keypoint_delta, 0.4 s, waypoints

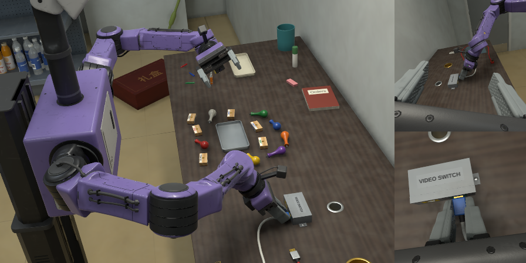R 128 988 1063, 55 83 6, 11 0 -99, 19. L 0 737 1417, 24 7 -97, -90 40 -19, 94. Camera 1009, -6 55 83, 100 10 0

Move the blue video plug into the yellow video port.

R487500498500500483496501520 L500500500
